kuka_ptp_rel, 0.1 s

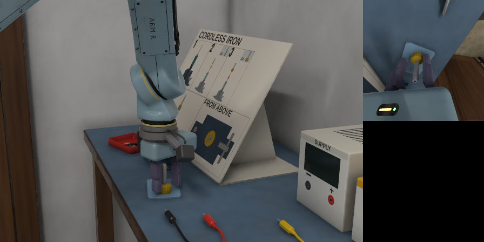R joints -18 50 24 108 -46 36 -58, 463 287 23, -1 0 -100, -90 -44 1, 36. Torso joints 512. Camera 258 -509 359, 29 92 -26, 95 -30 0

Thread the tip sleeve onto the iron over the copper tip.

PTP_REL {A1 0.01, A2 0.10, A3 0.01, A4 -0.16, A5 0.00, A6 0.08, A7 -0.09}
GRIP(0.3)
